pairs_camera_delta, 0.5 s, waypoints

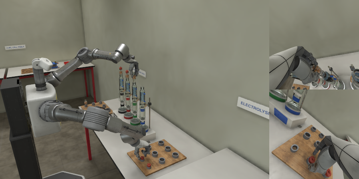R 50 435 1350, 2 94 35, 83 -21 51, 20, tips 14 25 135, 16 76 136, 7 47 80, -11 44 71. L -5 -111 1576, 3 94 35, -56 31 -77, 22, tips 15 -31 134, 26 -69 135, 7 -68 135, -11 -47 60. Base. Camera 924, -2 -94 -35

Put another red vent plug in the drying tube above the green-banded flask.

R: position x=+0 y=+5 z=+3 rotation rx=+0.1 ry=+0.0 rz=-0.1 grip=-20 thumb thumb_x=+2 thumb_y=+14 thumb_z=-2 index index_x=+2 index_y=-16 index_z=-3 middle middle_x=+0 middle_y=+0 middle_z=-1 ring ring_x=+0 ring_y=+0 ring_z=-1 | L: position x=+0 y=+24 z=+8 rotation rx=+0.0 ry=+0.0 rz=+0.0 grip=-15 thumb thumb_x=+1 thumb_y=-17 thumb_z=-5 index index_x=-2 index_y=+9 index_z=-3 middle middle_x=+0 middle_y=+9 middle_z=-4 ring ring_x=+0 ring_y=+0 ring_z=+0 | base forward=+0 left=+0 turn_left=+0.0
